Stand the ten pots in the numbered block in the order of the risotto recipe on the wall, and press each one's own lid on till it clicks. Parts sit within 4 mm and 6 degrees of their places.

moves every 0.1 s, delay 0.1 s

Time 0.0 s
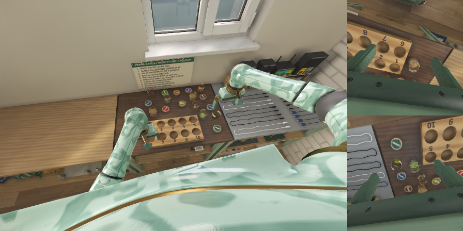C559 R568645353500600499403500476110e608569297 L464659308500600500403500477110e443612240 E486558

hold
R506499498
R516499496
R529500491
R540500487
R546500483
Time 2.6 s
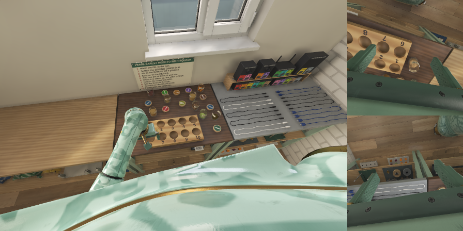C559 R644645274500600500403500476110e633520261 L464659309500600500403500477110e443612240 E486558

hold
R500500499
hold
hold
R500501499
R500504500e500505498 Le502504500
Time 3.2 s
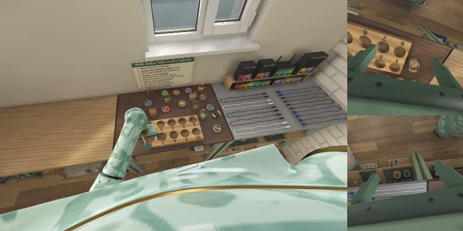C559 R644645271500600500403500476110e633520259 L464659308500600500403500477110e443612240 E486558

R500506500e500507498 Le504507500
R500505500
hold
hold
hold
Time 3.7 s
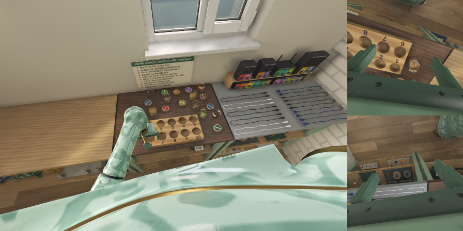C559 R644646271500600500403500476110e633520259 L465657308500600500403500477110e444612240 E486558

hold
Le484501505
Le466498512
R499499500 L499500500e457494517
L498500500e456488521
L498500500e457484523
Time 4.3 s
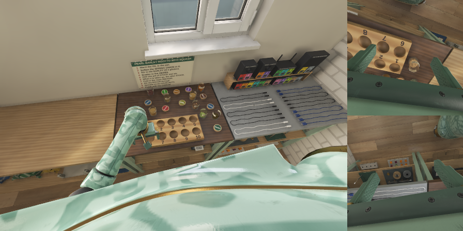C559 R644645271500600500403500476110e633520259 L465656309500600500403500477110e433610244 E486558

Le460480525
L499500500500499500500e464477527
Le468474528
L499499500e473471528
L499499501e477469528
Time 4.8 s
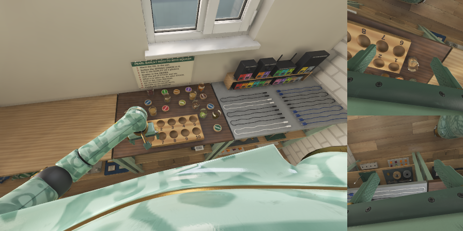C559 R644645271500600499403500476110e633520259 L465657308499600501403500477110e413599258 E486558

L499499501e481467528
Le485466528
Le490465528
L499499501e494464527
Le498471521
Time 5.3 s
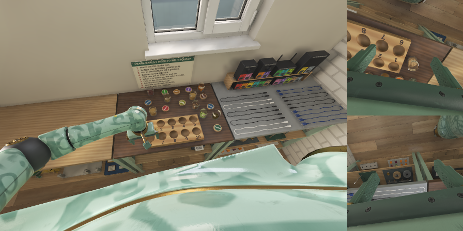C559 R644645271500600500403500476110e633520259 L465657308500600500403500477110e404582273 E486558

hold
hold
hold
hold
hold
R500501500 L500499500
